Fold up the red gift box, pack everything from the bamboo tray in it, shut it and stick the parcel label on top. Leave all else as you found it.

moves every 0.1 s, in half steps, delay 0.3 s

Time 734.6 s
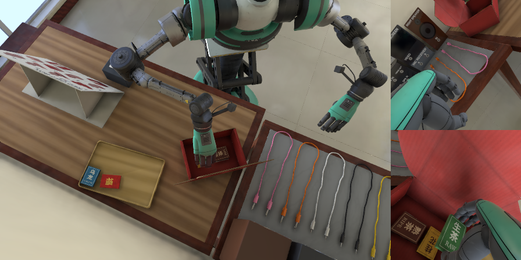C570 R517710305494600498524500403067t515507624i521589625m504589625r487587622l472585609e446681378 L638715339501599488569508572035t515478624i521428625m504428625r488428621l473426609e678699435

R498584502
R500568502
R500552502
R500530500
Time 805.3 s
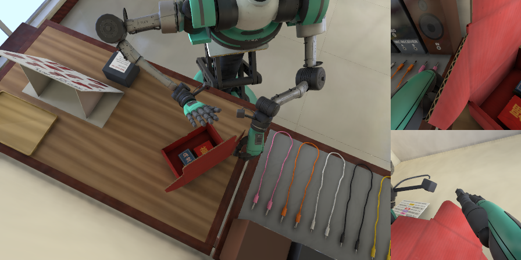C570 R521689317545522414506402479028t555604574i526641600m504653602r483644597l460623585e433667404 L549722307460591494485500599000t515456623i522449626m504450625r487449621l472448609e628709383

R535432441528524513500
R537422457528522513500
R533420477530518513500e528462439
R524426497532514511500
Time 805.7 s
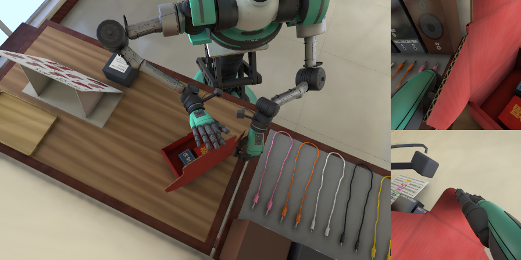C570 R524684302529541414509409459028t555604574i526641600m504653602r483644597l460623585e436667395 L549722307460591494485500599000t515456623i522449626m504450625r487449621l472448609e628709383

R512440516534510511500
R503462528536506509500
R497480534538502507500
R491496538538500507500
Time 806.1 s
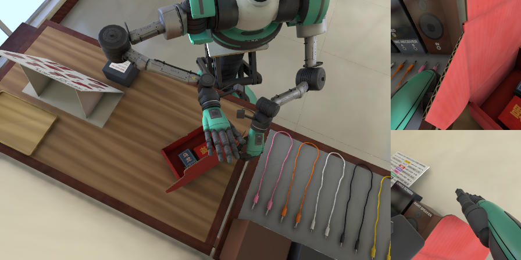C570 R529670296515561422510420440028t555604574i526641600m504653602r483644597l460623585e441660384 L549722307460591494485500599000t515456623i522449626m504450625r487449621l472448609e628709383

R491508538538500507500
R493514534538500505500
R496514516540500505500
R502506490540500507500
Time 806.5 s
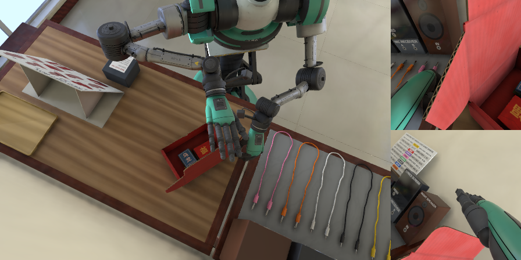C570 R529666302510577437512436424028t555604574i526641600m504653602r483644597l460623585e442656383 L549722307460591494485500599000t515456623i522449626m504450625r487449621l472448609e628709383

R505500478532500505500e525474467
Re514482484
Ri500500499
hold
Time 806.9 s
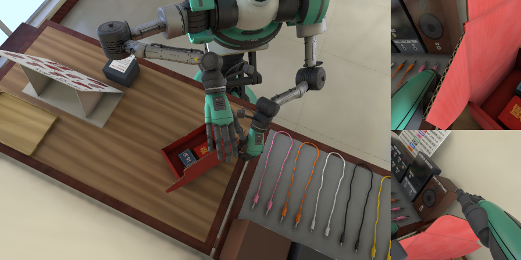C570 R528669308506591460514459410028t555604574i526641600m504653602r483644597l460623585e444653380 L549722307460591494485500599000t515456623i522449626m504450625r487449621l472448609e628709383

hold
Ri501504495
R498514498502502500500
R492538494506508502500
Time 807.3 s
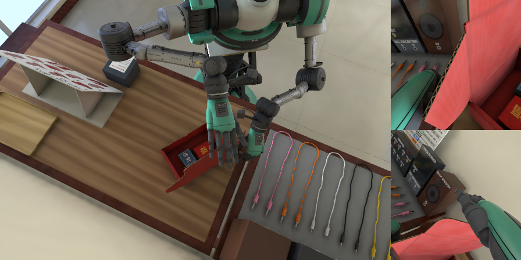C570 R528669306505595470515469406027t555604574i526639602m504653602r483644597l460623585e445650378 L549722307460591494485500599000t515456623i522449626m504450625r487449621l472448609e628709383

R488556492506510502500
R490560494506510502500
R494554496504506500500
R496550496
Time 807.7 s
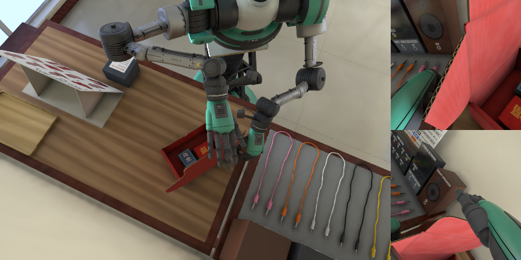C570 R528672306504596471513471405028t555604574i527640601m504653602r483644597l460623585e445651378 L549722307460591494485500599000t515456623i522449626m504450625r487449621l472448609e628709383

R498552496500502500500t499501500
R498566494502502500500
R498572492502500500500t500500501l500498503
R496568492l501497503 L494500496500500500500
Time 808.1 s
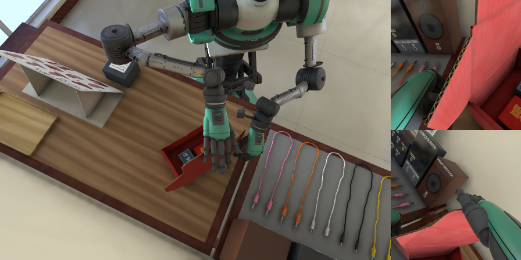C570 R526681305502596472509472404028t555604574i527641601m504653602r483644597l460624583e445653377 L549722307460591494485500599000t515456623i522449626m504450625r487449621l472448609e628709383

R496552500500500500500t501499501l501498502e498506502 L496498498t501493497i499508497
R498546510t500499501l500499501 Lt502491497
R498546516l501497503 Li499508497
R498552518502500500500t499500500 Lt502492497i499507497
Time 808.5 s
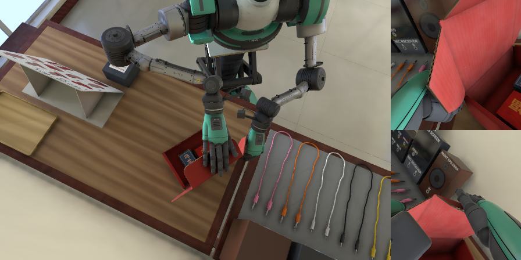C570 R526692304503596471509471405028t556604574i527641601m504653602r483644597l460624585e445657378 L550722307460591494485500599000t515456623i522448626m504450625r487449621l472447609e628709383

R499558522504500500500i500497503r500499502l502496505 Lt502491497i499508497
R501564524504500500500t499501500i501496504 Lt502492497i499507497
R501572522502498502500t501500501i502495505m501496505r501497505 Lt502491497i499508497
R502582514498498502500t501499502i504494506m502493509r502495506 Lt502491496i498509496
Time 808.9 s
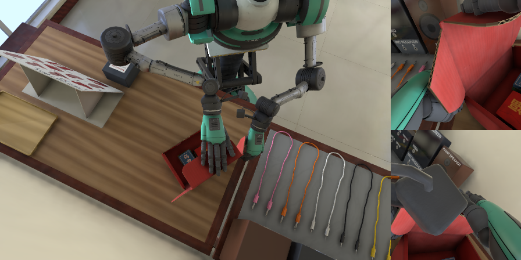C570 R526697305502595467508467406031t556603575i526645595m504655600r482648593l459624583e443658379 L549722307460591494485500599000t514456624i522449626m504450625r487449621l472447609e628709383

R504590508496498502500t502498503i504492509m502491511r502495507
R508598504492496504500t503497504i504490511m503490514r502493509l500501498
R508594506498496506500t504496505i505489514m503488516r502493509l499502498 Lt502492497
Rt503496505i505485519m503483523r502492509
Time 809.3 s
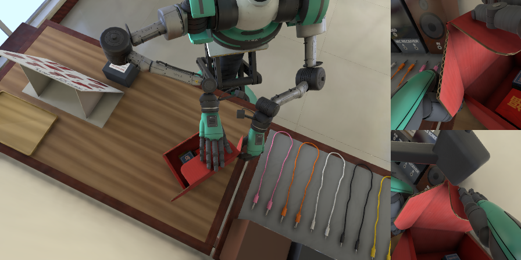C570 R525703307505589455505455411033t552608570i524651586m503661592r481650590l461621587e442662382 L550722307460592494484500599000t515455623i521447626m504450625r487449621l472447609e628709383

R504556506518496508500t501497505i505483524m503481526r502494506
Rt502498501i502489511m501491510r500501499
Rt500500499m500493506r499504496 Li500509497
Ri500494505
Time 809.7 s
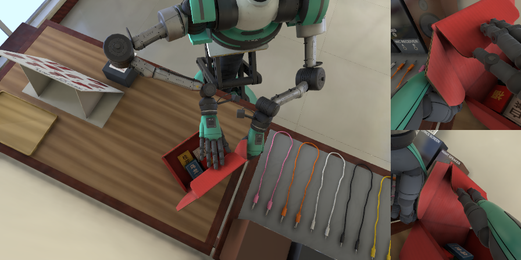C570 R526715308505584447505446416031t555604574i528646593m505655601r483643600l460623585e443667380 L549722307460591494484500599000t514455623i520447626m504450625r487449621l472447609e628710383

R500496504516500504500i499496504m500497502
R498488508530500503500
R496480516538500503500i498498503m499507493
R495480526540500503500i498499502m499509491e498474504
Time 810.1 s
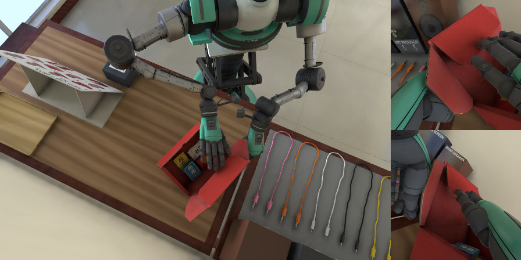C570 R526716307504586449507449414022t555603575i529638601m505645611r483644598l460623585e443666380 L549722307460591493485500599000t514456623i521448626m504450625r487449621l472447609e628710383

R495486532540500503500m499508492e502474500
R497494530540500503500i499499501
R497506528536500503500i500501500
R499510524530498503500i500504496
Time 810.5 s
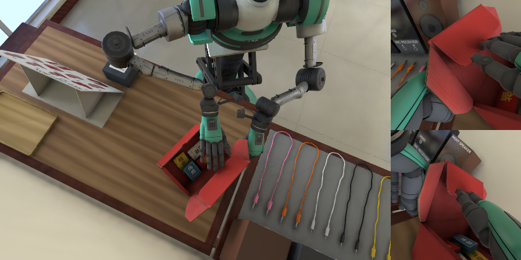C570 R525713311502595469508469405025t555604574i527638601m505649606r482645598l460623585e443663380 L549722307460591494485500599000t515456623i521448626m504450625r487449621l472447609e628709383

R499518522522498503500i501503497
R498524518514500502500i501504496
R498528514508500500500
R498528512504500500500
